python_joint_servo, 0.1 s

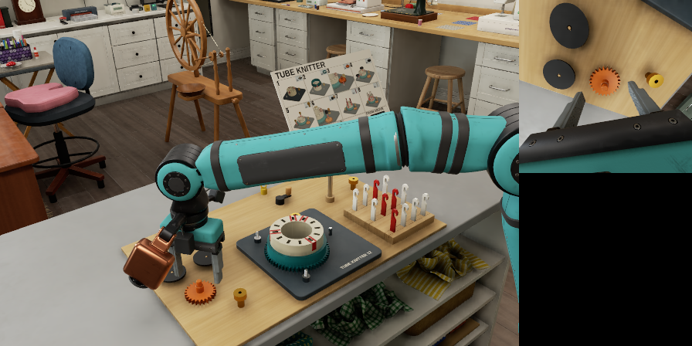R joints -42 13 88 0 79 -81, 595 490 66, 0 0 -100, -84 -55 0, 75. Camera -82 839 674, 71 -54 -46, -62 -78 -5
arm.servo_j([-0.741, 0.222, 1.534, 0.003, 1.384, -1.408])
arm.gripper.move(0.075)

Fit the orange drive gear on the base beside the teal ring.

arm.servo_j([-0.741, 0.224, 1.533, 0.001, 1.385, -1.406])
arm.gripper.move(0.070)
